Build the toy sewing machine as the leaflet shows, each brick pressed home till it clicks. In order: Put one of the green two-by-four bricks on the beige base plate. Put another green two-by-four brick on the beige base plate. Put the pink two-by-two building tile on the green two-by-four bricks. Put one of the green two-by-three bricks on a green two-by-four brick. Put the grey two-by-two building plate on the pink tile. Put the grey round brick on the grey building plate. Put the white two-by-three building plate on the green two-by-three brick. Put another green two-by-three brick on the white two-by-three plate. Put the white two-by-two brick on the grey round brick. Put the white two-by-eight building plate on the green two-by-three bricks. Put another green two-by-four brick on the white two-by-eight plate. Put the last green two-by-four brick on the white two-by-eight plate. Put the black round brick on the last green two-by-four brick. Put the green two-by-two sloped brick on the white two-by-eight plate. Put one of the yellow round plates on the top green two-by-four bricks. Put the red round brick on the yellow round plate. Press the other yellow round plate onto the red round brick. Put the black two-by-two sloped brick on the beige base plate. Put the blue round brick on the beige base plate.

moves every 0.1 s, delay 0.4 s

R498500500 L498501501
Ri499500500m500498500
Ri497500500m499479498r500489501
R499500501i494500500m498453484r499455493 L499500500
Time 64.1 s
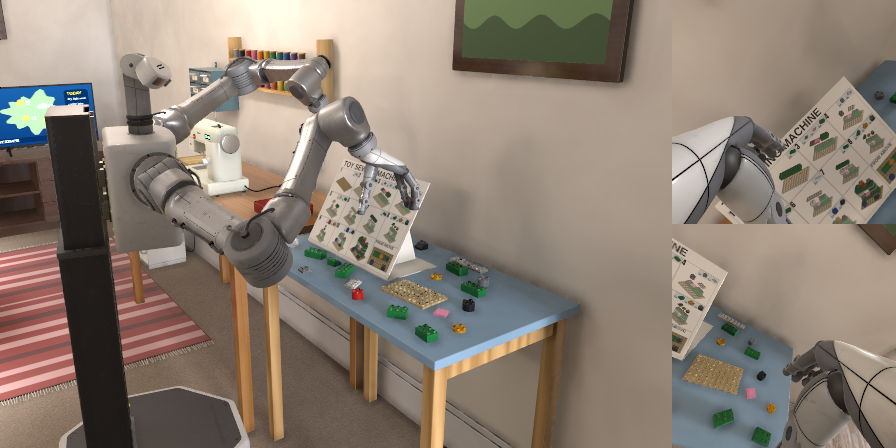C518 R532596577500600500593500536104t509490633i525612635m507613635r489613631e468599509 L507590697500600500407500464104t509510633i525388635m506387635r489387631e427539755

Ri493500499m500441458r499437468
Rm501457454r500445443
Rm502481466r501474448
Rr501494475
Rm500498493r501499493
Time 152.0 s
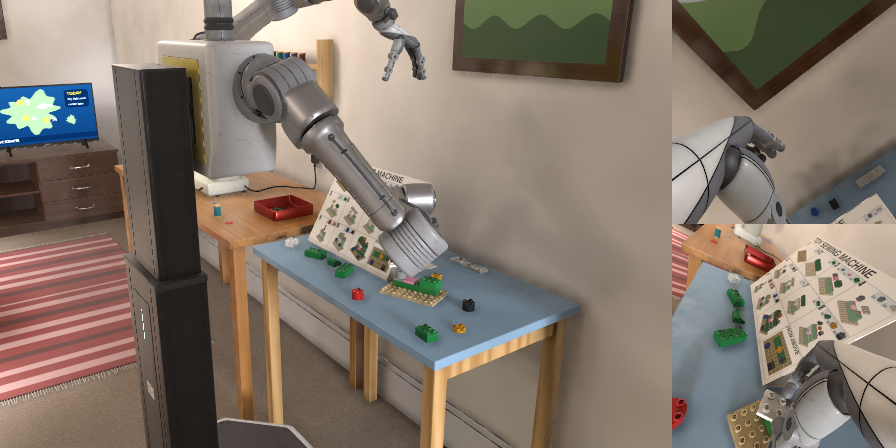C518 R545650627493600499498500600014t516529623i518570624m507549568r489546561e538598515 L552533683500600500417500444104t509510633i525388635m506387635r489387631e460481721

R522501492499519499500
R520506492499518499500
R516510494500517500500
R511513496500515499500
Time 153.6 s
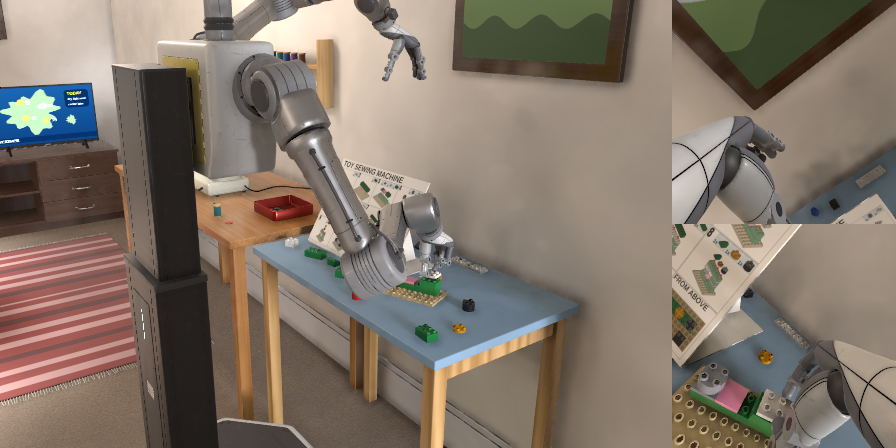C518 R566655620495600504563501577014t516529623i518570624m507549568r489546561e521610516 L552533683500600500417500444104t509510633i525388635m506387635r489387631e460481721

R500504501
R499503500501500501500
hold
R500502500
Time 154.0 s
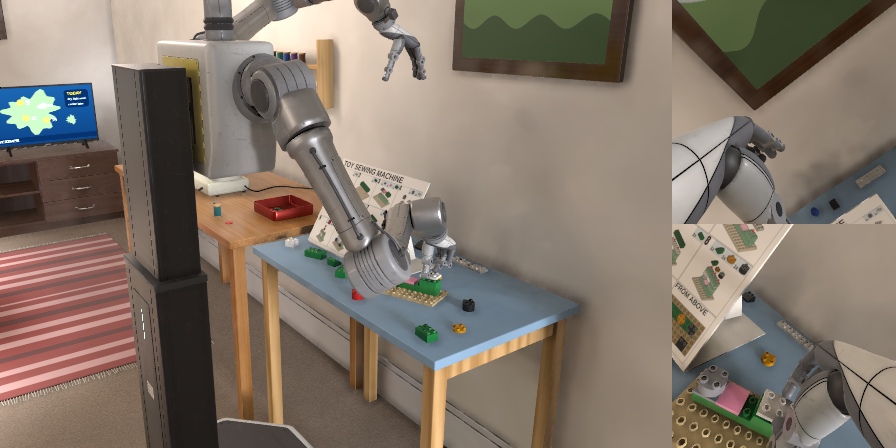C518 R567656620489599508562501579014t516529623i518570624m507549568r489546561e523609515 L552533683500600500417500444104t509510633i525388635m506387635r489387631e460481721

R499503500
R499503500
R499503500t500508498m500500499r500501499
Rt500508498
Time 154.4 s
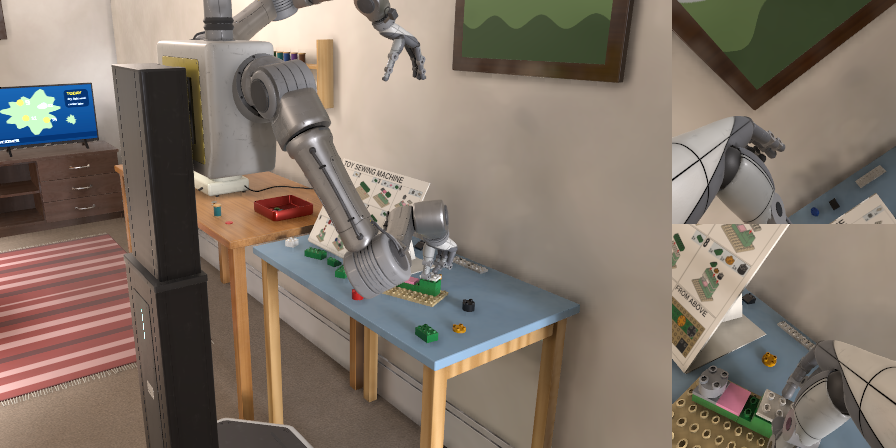C518 R567657621487599510561500579014t516529623i518570624m507549568r489546561e523609515 L552533683500600500417500444104t509510633i525388635m506387635r489387631e460481721

Rt500508498
Rt500508498
Rt500508498
Rt500511497i501490496m500499501r500499501
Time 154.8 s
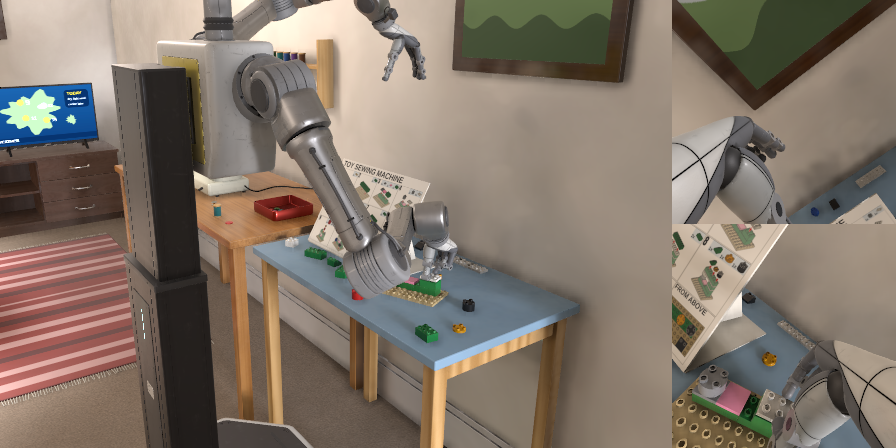C518 R567658621487599510561500579014t516529623i518570623m507549568r489547560e522609515 L552533683500600500417500444104t509510633i525388635m506387635r489387631e460481721

Rt501518494i503483492m500499502
Rt502524491i504478489m500500501
R499505500t502524491
R499507500t502525491
R499509499t502525491m500500499
R499511499t502525491r500501499
R499512500t502525491
R498513500t502525491i504478489
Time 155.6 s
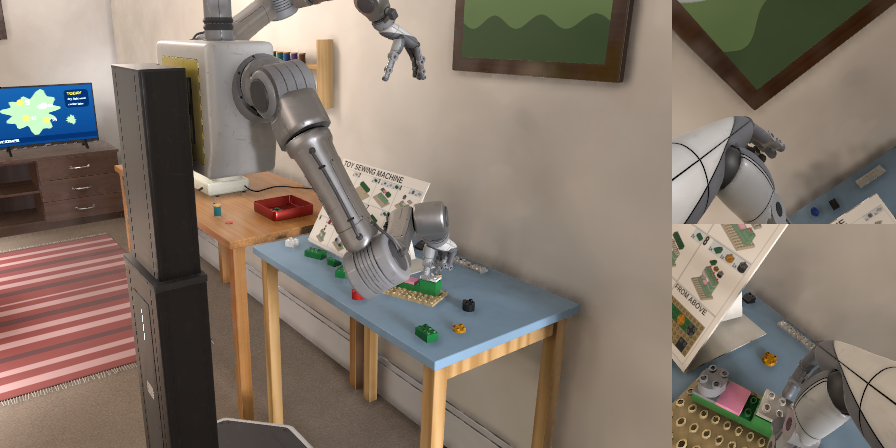C518 R567658621487599510561500579014t516529622i518569623m507549569r489546561e522609515 L552533683500600500417500444104t509510633i525388635m506387635r489387631e460481721

R499512499t502525492
Rt502525492
Rt503525492
Rt503525492
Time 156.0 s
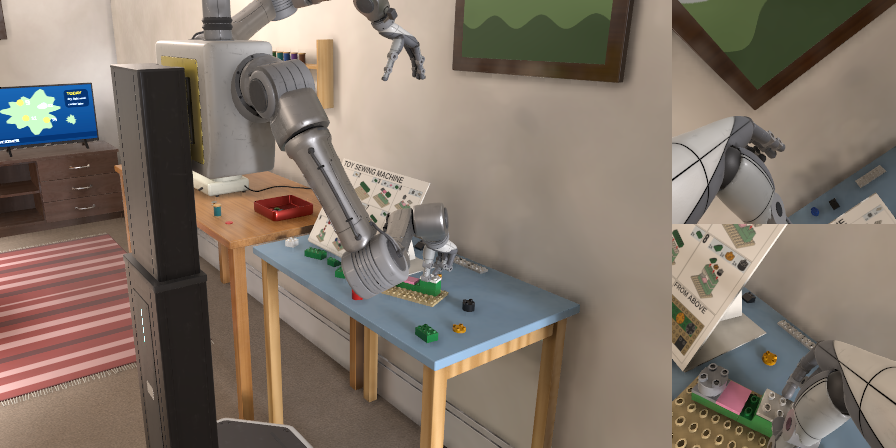C518 R567659621487599511562500579014t516528622i518569623m507549568r489547560e522609515 L551533683500600500417500444104t509510633i525388635m506387635r489387631e461481721

R498511499t502519495i503483493
R498508499t501507499i501494498
R499504500500500500500t500499500i500501500
R499501500
R499498500t500499500
R498492499501500499500t500499500i500502500
R498488498t499497500i499504500m500500501r500500501
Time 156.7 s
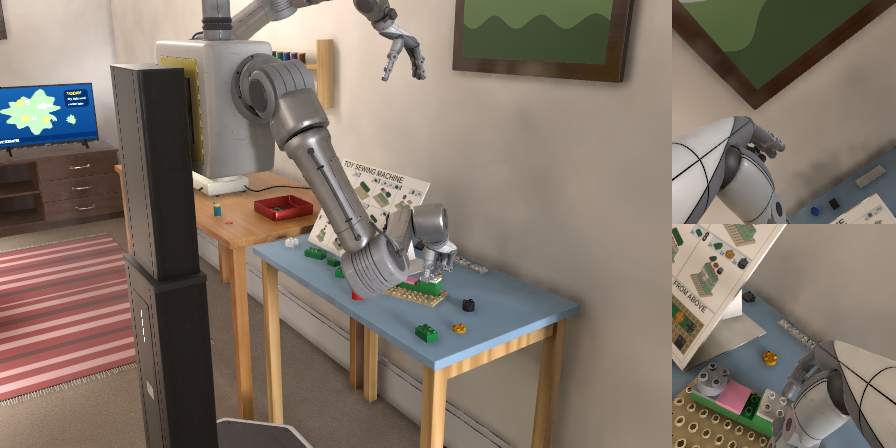C518 R567659621487599511562500579015t516528621i519569623m507549568r489547560e522609515 L551533683500600500417500444104t509510633i525388635m506387635r489387631e461482721

R497490492500502499500t499493501i499509501m500499506r500498505
R496495485499504499500t499493501i498510501m500498508
R494499473498506499500t499496501m500498508r500499506
R492500461498508498500m500500506r500499506
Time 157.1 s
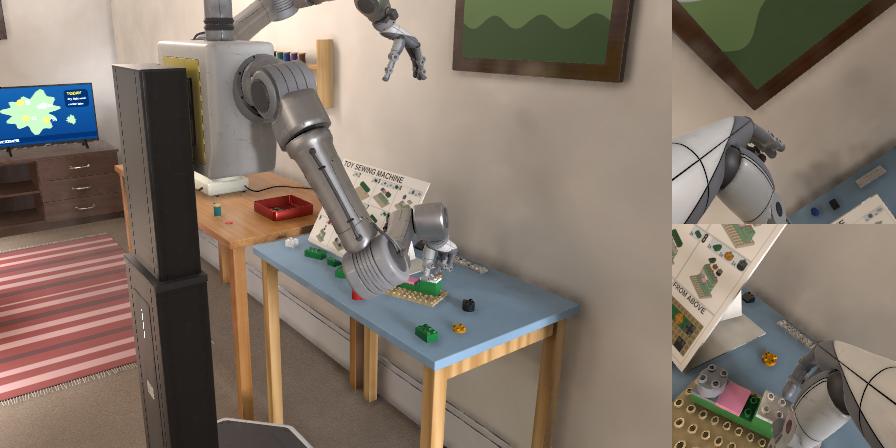C518 R567658621487599511562499579017t516527621i519570622m507549568r489547560e522609515 L552533683500600500417500444104t509510633i525388635m506387635r489387631e460481721

R490501452497510497500m500500504r500499505
R488501448497511497500r500498504
R489501446496512497500m500500502r500499502
R489501446496512497500
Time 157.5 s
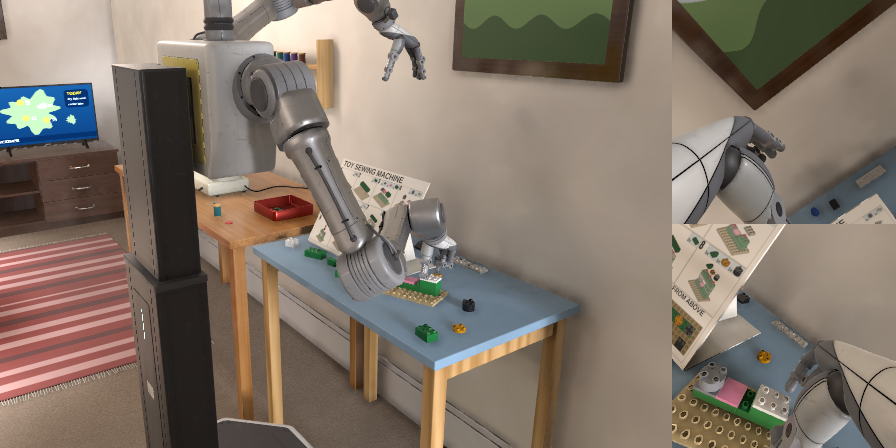C518 R566655615489599511566499575027t515520622i517580623m507547575r489545565e518609510 L552533683500600500417500444104t509510633i525388635m506387635r489387631e460481721

R489502447496512498500
R489502449496511498500
R490504453496510498500
R491506459496509498500
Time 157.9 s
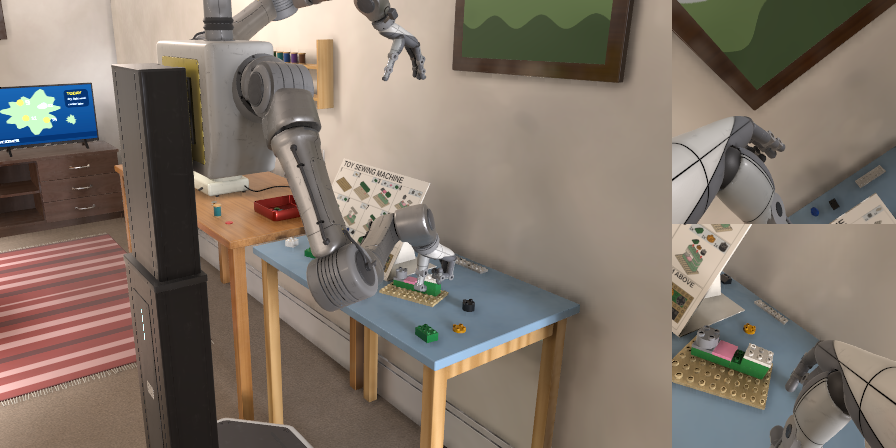C518 R562654594495600508576499565028t515520622i517581623m507547580r489543571e504607496 L552533683500600500417500444104t509510633i525388635m506387635r489387631e460481721

R493509469497508498500
R495511478498506499500
R497513488498503499500
R499512496
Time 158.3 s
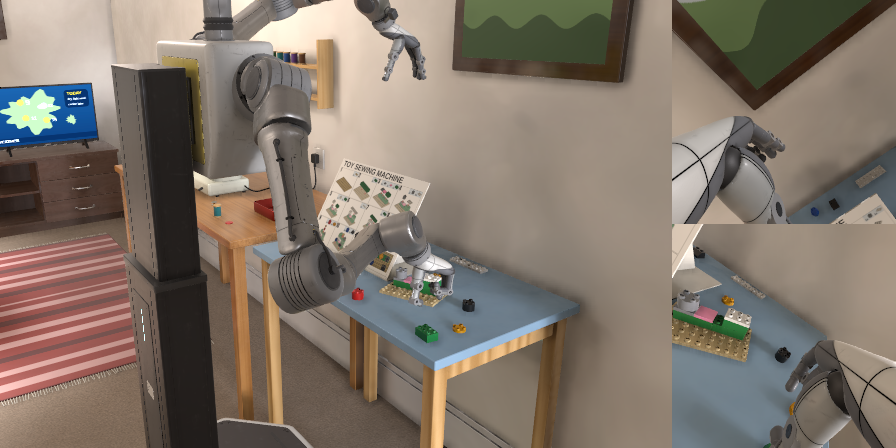C518 R558655573498600504585499552028t515520622i517581623m507547580r489543571e489602484 L552533683500600500417500444104t509510633i525388635m506387635r489387631e460481721

R499508500499501500500
hold
hold
hold
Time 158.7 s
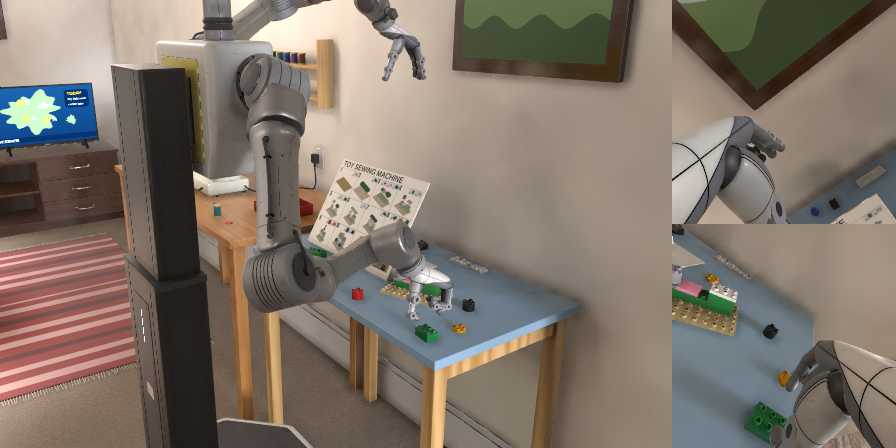C518 R557659563500600501590499545028t515520622i517581623m507547580r489543571e480601482 L552533683500600500417500444104t509510633i525388635m506387635r489387631e461482721

R498507500t500503500i500497500
R498513499t501505500i501495500
R498517499
R499517499500501500500t501504500i501495500
R499514500t501504500i500495500
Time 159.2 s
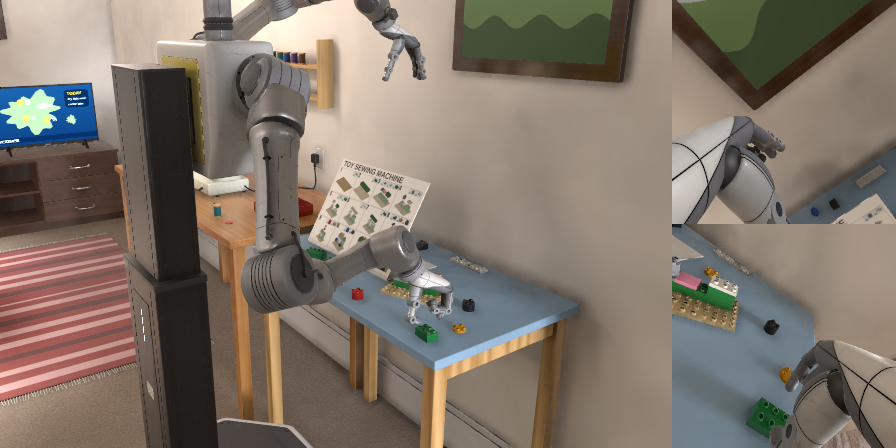C518 R557661563500600500590500544028t515520622i517581623m507547580r489543571e480602483 L552533683500600500417500444104t509510633i525388635m506387635r489387631e461482721

R499510500t501504500
R499505500t501505500i500496500
R499503500t500501500i500499500
Rt500509498i501491497m500500498r500500499
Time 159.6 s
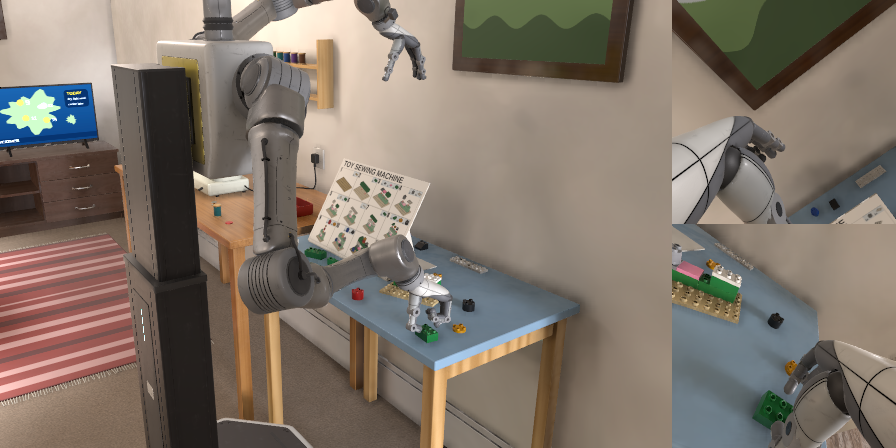C518 R557667563500600500590500543020t515525622i518576623m507547580r489543571e478604485 L552533683500600500417500444104t509510633i525388635m506387635r489387631e461482721

Rt501517495i503483493m500500496r500500497
Rt502523492i504478490
Rt502522492i504479490m500500496r500500497
R499499500t502524492i504478490m500500497r500500497
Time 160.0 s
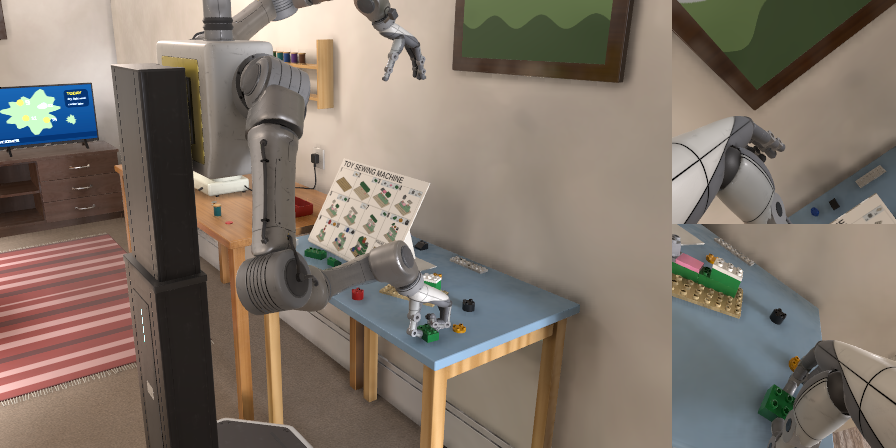C518 R557669563500600500590500543016t516528623i518573624m507547580r489543571e477605486 L552533683500600500417500444104t509510633i525388635m506387635r489387631e461482721

R499493500t502523492m500500497r500500497
R499487501t502523492m500500497r500500497e508494493
R500487507500498500500t502523492m500500497r500501497e513496495
R502489515500496500500t502523492m500500497r500501497
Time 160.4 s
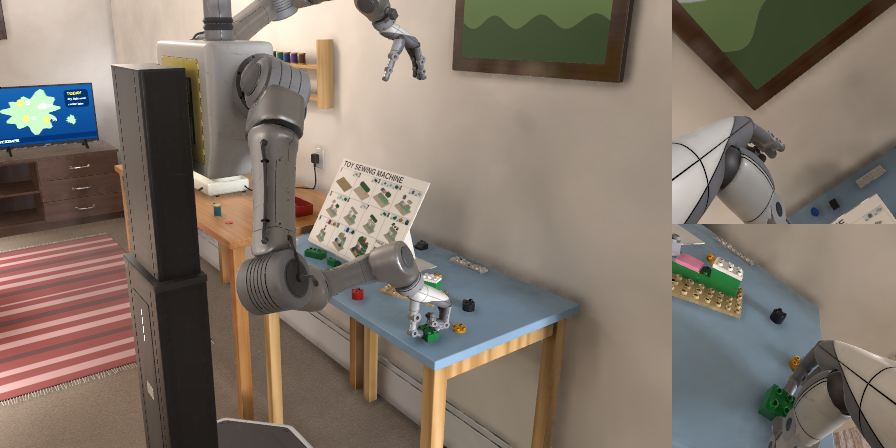C518 R557669563500600500590500543013t516529622i518571623m507547576r489543568e477605486 L552533683500600500417500444104t509510633i525388635m506387635r489387631e461482721

R504491527500493500500t502523492m500500497r500501497
R506489539500490500500t502523492m500501497r500501498
R507488549500488500500t502523492
R508486553500487500500t502523492r500502499
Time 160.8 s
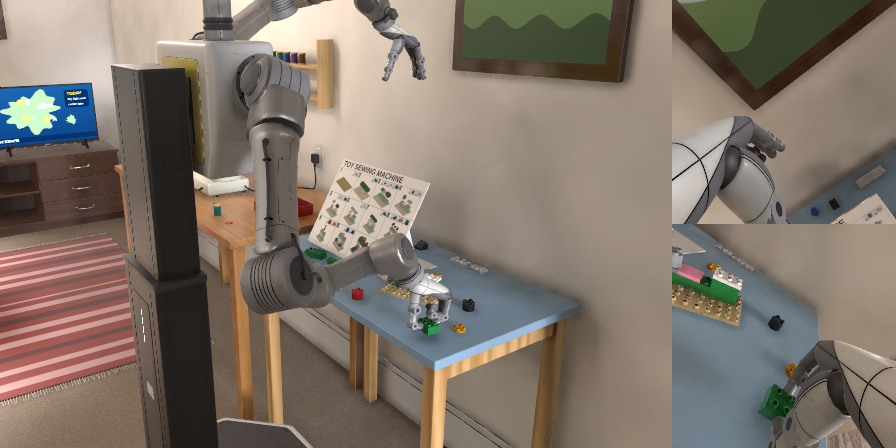C518 R557665564500600500590500545013t516529622i518571623m507547572r489544564e479603484 L552533683500600500417500444104t509510633i525388635m506387635r489387631e461482721

R508486555501487500500t502523492m500501499
R509486555501487500500t502523492
R508486554501487500500t502523492
R508486551500488500500t502523492
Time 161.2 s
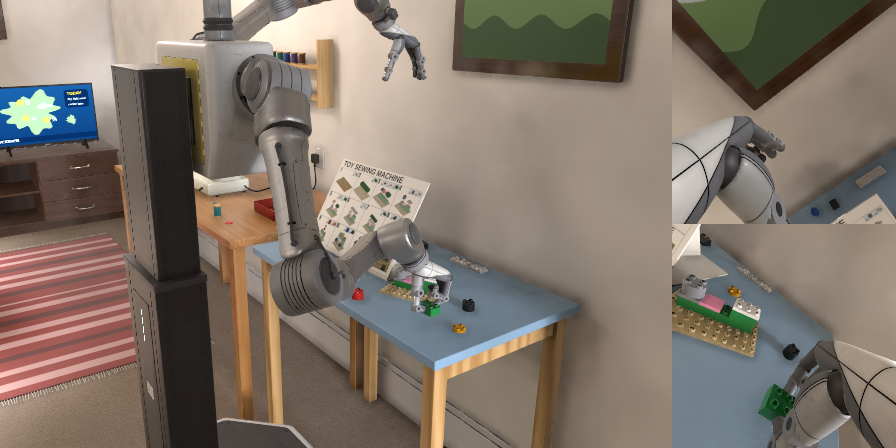C518 R560660581500600500582500557014t516529622i518571623m507548568r489545561e491607490 L552533683500600500417500444104t509510633i525388635m506387635r489387631e461482721

R507488546500489500500t502523492
R505491540501490500500t502523492
R504494532501492500500t502523492
R503498524501495500500t502523492
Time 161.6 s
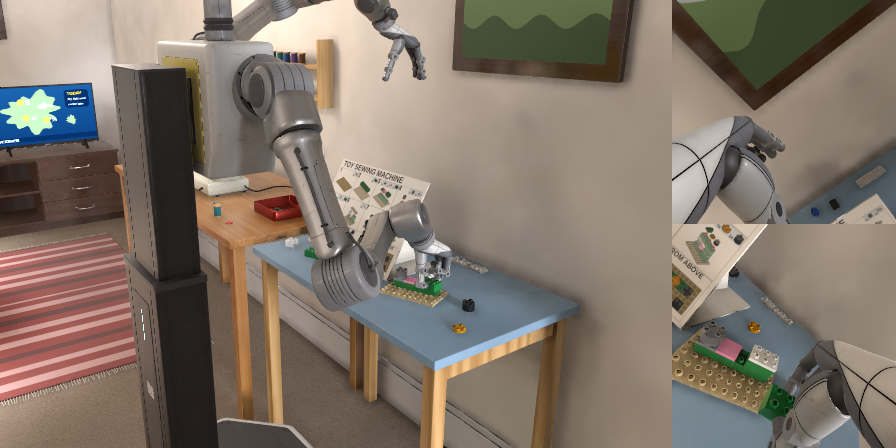C518 R563654603500600500571500571014t516529622i518571623m507549568r489547560e508610503 L552533683500600500417500444104t509510633i525388635m506387635r489387631e460482721

R502503513500497500500t502523492
R499508505t502523492
R499507501t502523492
Rt502523492
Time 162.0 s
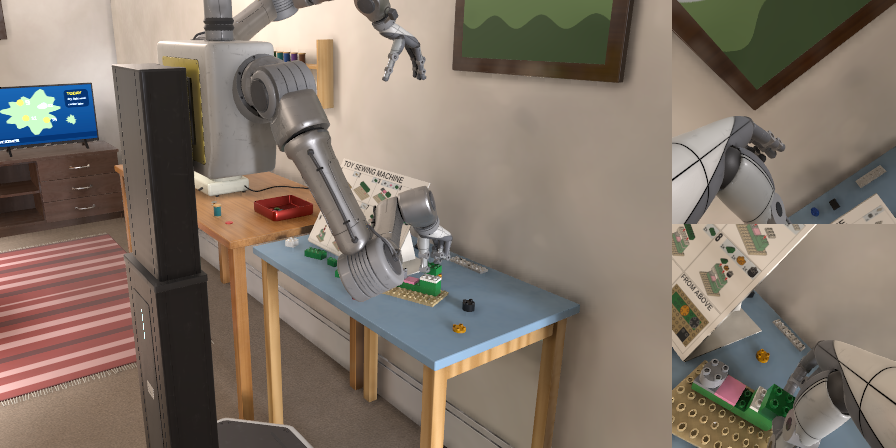C518 R566651618500600500561500579014t516529622i518571623m507549568r489547560e520610515 L552533683500600500417500444104t509510633i525388635m506387635r489387631e460481721

Rt502523492
Rt502523492
Rt502523492
R499504500t502523492
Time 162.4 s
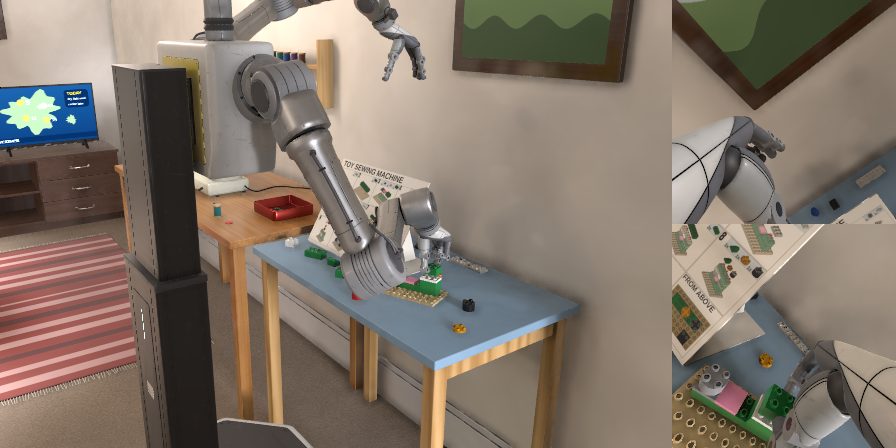C518 R566653621500600500560500580014t516529622i518571623m507549568r489547560e521611518 L552533683500600500417500444104t509510633i525388635m506387635r489387631e460481721

R499507500t502523492
R499506500t502523492
Rt502523492
R500502500t502523492
R500503499t502523492i504478489
R499505499t502523492
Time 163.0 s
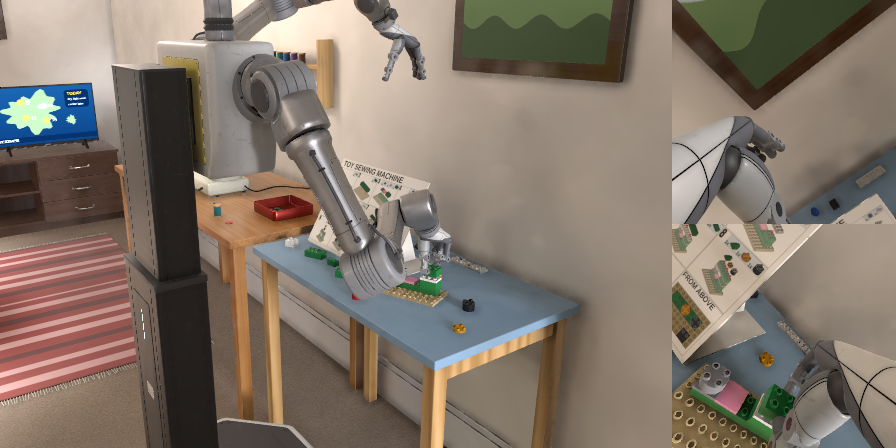C518 R566654621500600500560500580014t516529622i518571623m507549568r489547560e521611518 L552533683500600500417500444104t509510633i525388635m506387635r489387631e460481721

R499506500t502523492
R499507500t502523492
R499509500t502523492i504478490
R499511499500500500500t502524493
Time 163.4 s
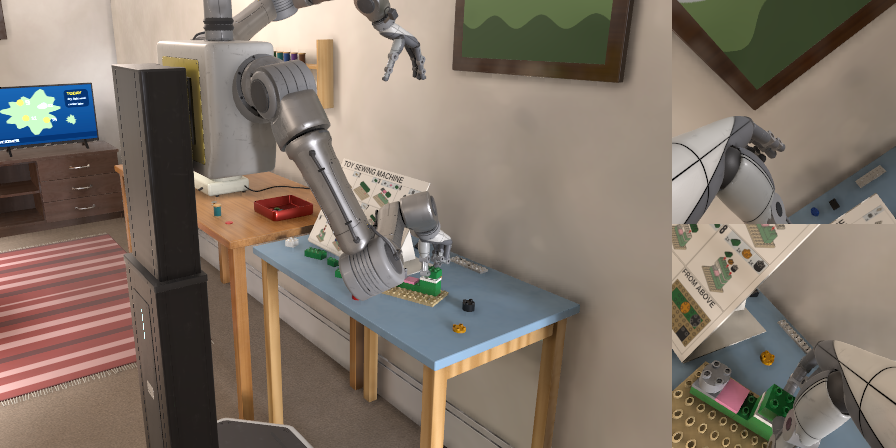C518 R567655621500600500560500580014t516529622i518571623m507549568r489547560e520611518 L552533683500600500417500444104t509510633i525388635m506387635r489387631e460481721

R498512499t502524493
Rt502524493
Rt502524493
Rt502524493
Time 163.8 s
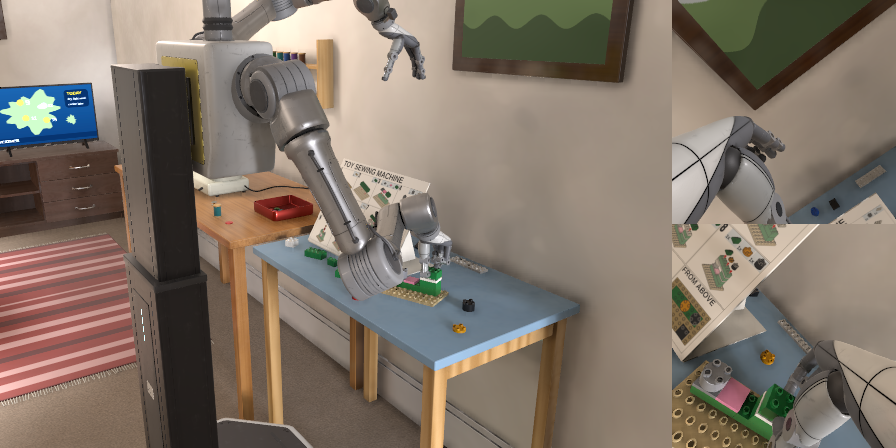C518 R567656621500600500560500580015t516529621i518570622m507549568r489547560e520612518 L551533683500600500417500444104t509510633i525388635m506387635r489387631e460481721

Rt502524493
Rt501518495i503483493
R499506499t500506499i501494498
R499503500500500500500t500499500i500500501
R499501500i500501500
R499498499e504497498
R499490499t500499500i500501500e507495498
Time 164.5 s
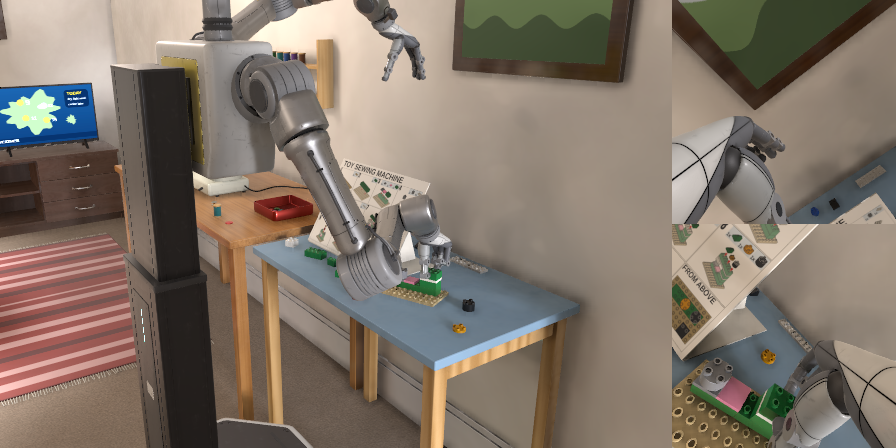C518 R567657621501600501560499580015t516529621i518570622m507549568r489547560e520612518 L552533683500600500417500444104t509510633i525388635m506387635r489387631e461482721

R499484499t500498500i500503500e509494498
R502484496t499493500i499508500m500499504r500499503
R508488491i499509500m500499506r500499506
R517491481t499495501m500500506
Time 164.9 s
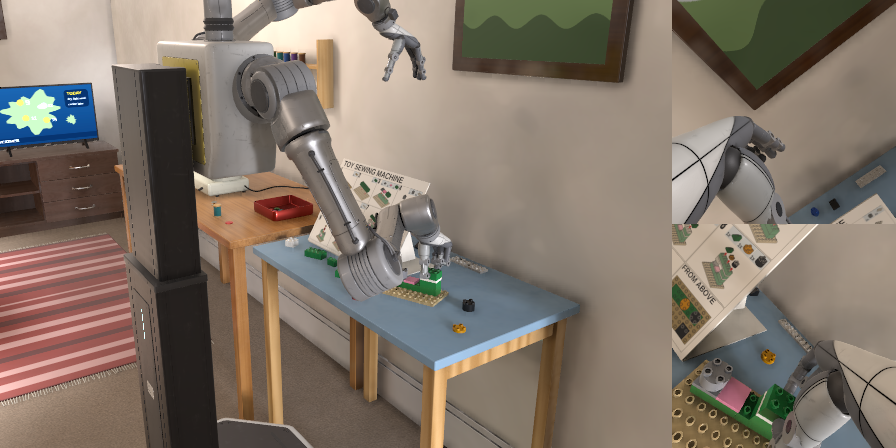C518 R567657621500600501560499580018t516527621i518572623m507549568r489547560e520612518 L552533683500600500417500444104t509510633i525388635m506387635r489387631e460482721

R526493471m500500507r500499506
R533494463i500500501m500500506r500498505
R537495458m500499505r500498504
R539495456
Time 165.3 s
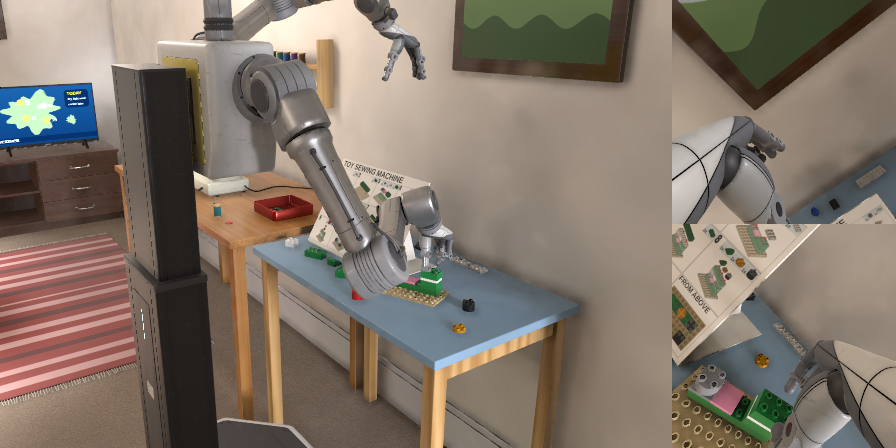C518 R568651619501600501560499580026t515521621i517579623m507548571r489546563e523609516 L552533683500600500417500444104t509510633i525388635m506387635r489387631e460481721

R539495456r500500501
R539494457m500500501
R539494457
R536494460
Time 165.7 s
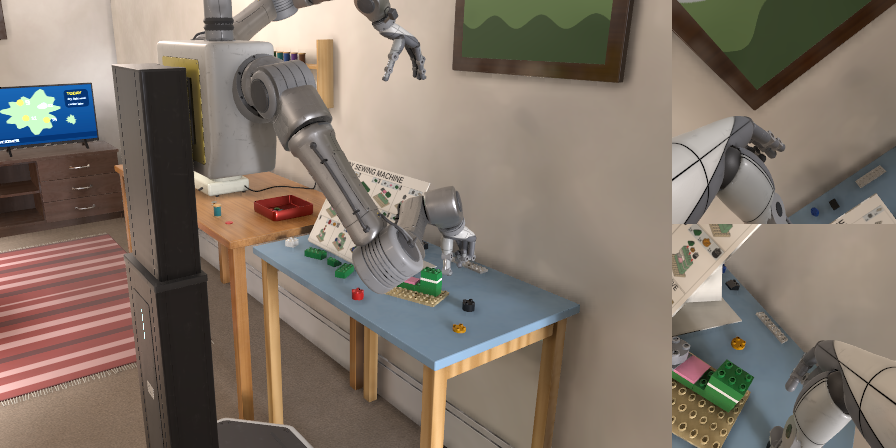C518 R581648605501600501560499580029t515519622i517581624m507547579r489544570e527601505 L552533683500600500417500444104t509510633i525388635m506387635r489387631e460481721

R533495463
R527496470
R522496476
R515497483
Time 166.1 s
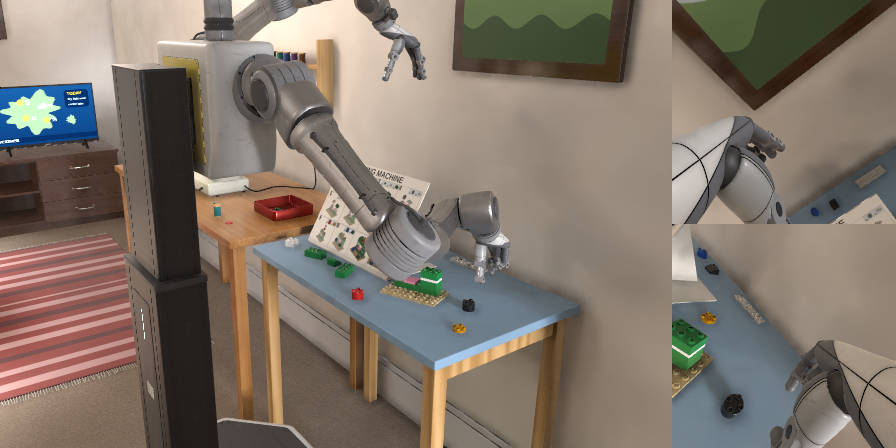C518 R597646588500600501560499580029t515519622i517581624m507547580r489544571e533589494 L552533683500600500417500444104t509510633i525388635m506387635r489387631e460481721

R509498488
R504500494
hold
hold
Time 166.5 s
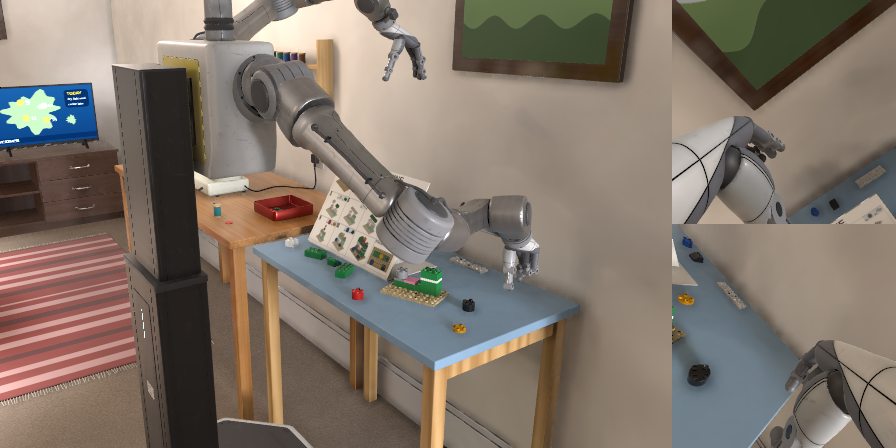C518 R609644575500600501560499580029t515519622i517581624m507547580r489544571e536579489 L552533683500600500417500444104t509510633i525388635m506387635r489387631e460481721

hold
hold
hold
R498500501
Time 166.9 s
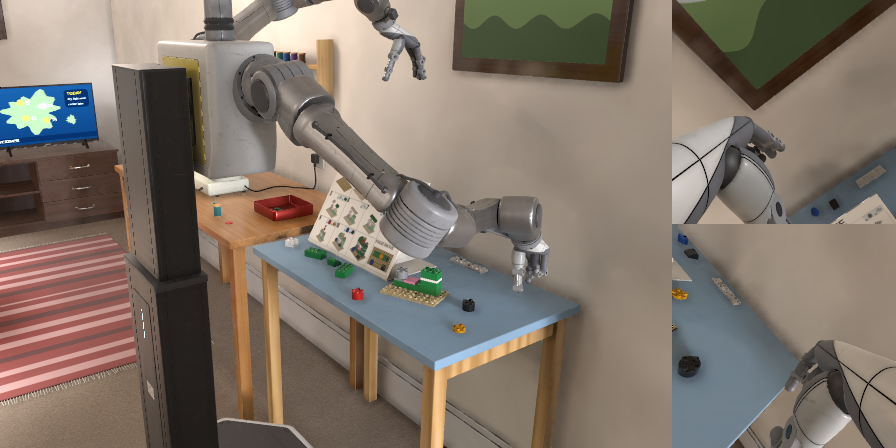C518 R612643571500600501560499580029t515519622i517581624m507547580r489544571e537577488 L552533683500600500417500444104t509510633i525388635m506387635r489387631e460481721

hold
hold
R498501500
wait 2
L497503499498500500500
L496510495493498500500
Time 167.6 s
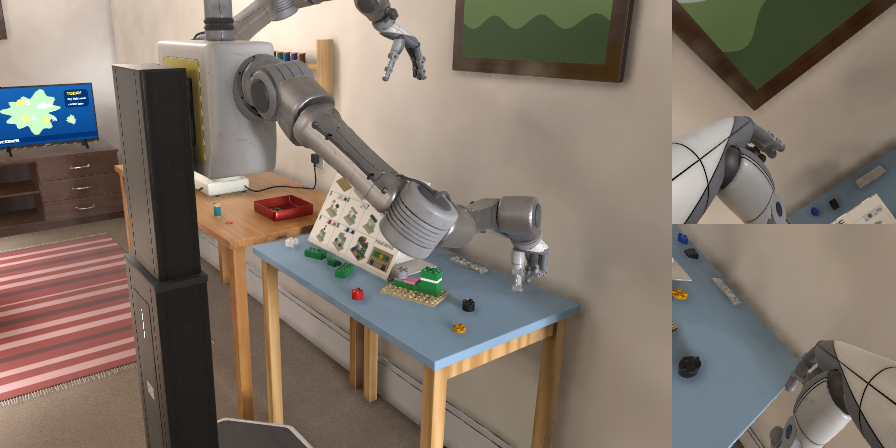C518 R612643572501600501560499580029t515519622i517581624m507547580r489544571e537577489 L552533683500600500417500444104t509510633i525388635m506387635r489387631e460481721

L493520489487496500500e499512507
L489529483479494501500e496518511
L485535477471491502500e493524515
L482538471463487504500e491533519
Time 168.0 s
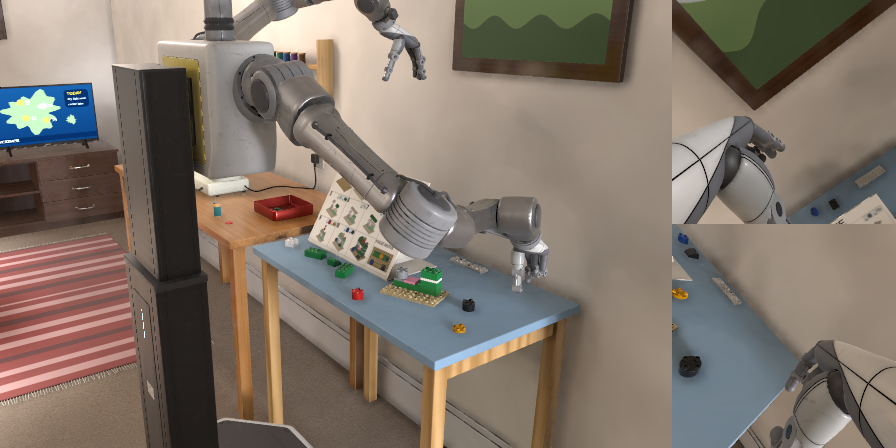C518 R612644571501600501560499580029t515519622i517581624m507547580r489544571e537578488 L552533682500600499417499444104t509510633i525388635m506387635r489387631e460482721

L479537466457482506500e488539521
L476533464451475510500e483544522
L475526465445469514500e476548523
L477519471441463519500e471551522
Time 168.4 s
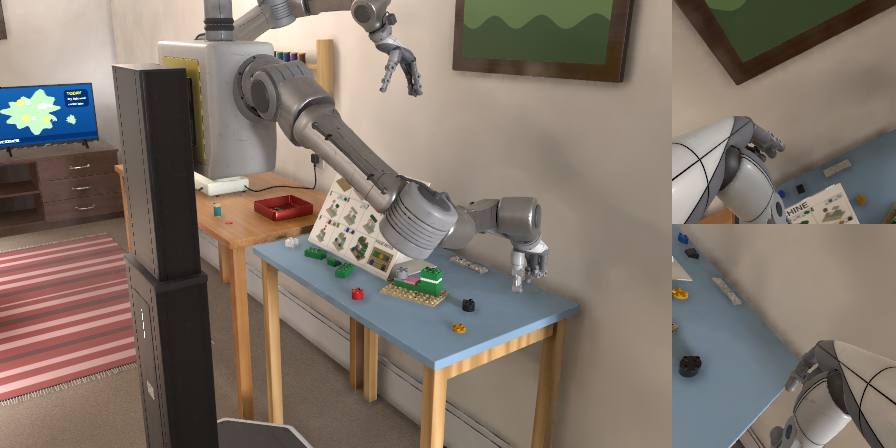C518 R612644572500600501560499580029t515519622i517581624m507547580r489544571e537578488 L548543675499596472422482440104t509510633i525388635m506387635r489387631e458489726

L481513481438458525500e466553520
L486512495437453531500e460553518
L491515511436449537500e456551514
L493523526436447542500
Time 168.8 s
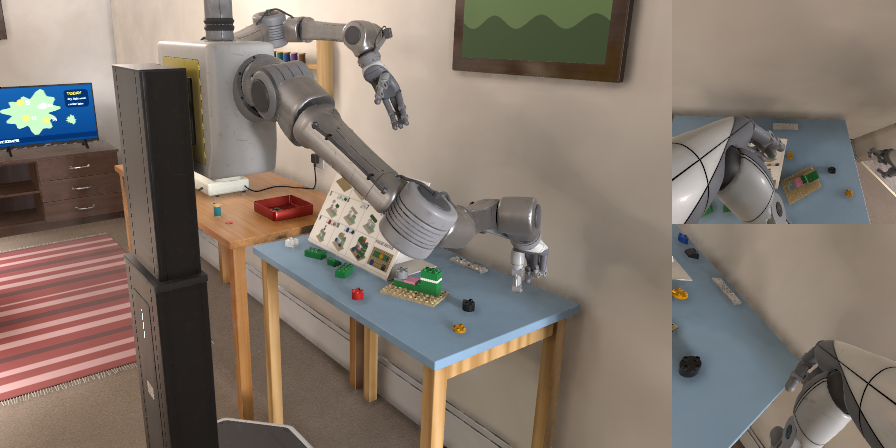C518 R612644572500600501560499580029t515519622i517581624m507547580r489544571e537578488 L540555658508560420448434446104t509510633i525388635m506387635r489387631e451505735

L491535539437446546500
R499499500 L485550548439445549500
L475565552441445551500
L463577549444446551500
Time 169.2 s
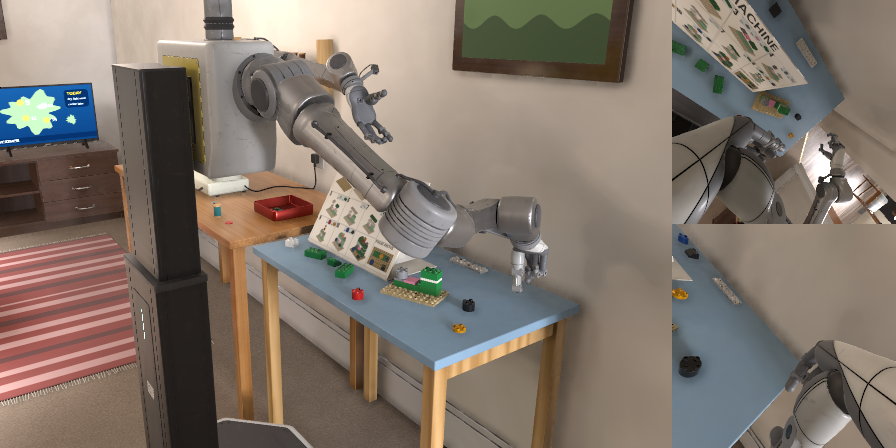C518 R612644572501600501560499580029t515519622i517581624m507547580r489544571e537577488 L537557654556496417503400507104t509510633i525388635m506387635r489387631e436525742

L450584542448448551500
L438586532454451549500
L430581521460454546500
L426573511465457543500
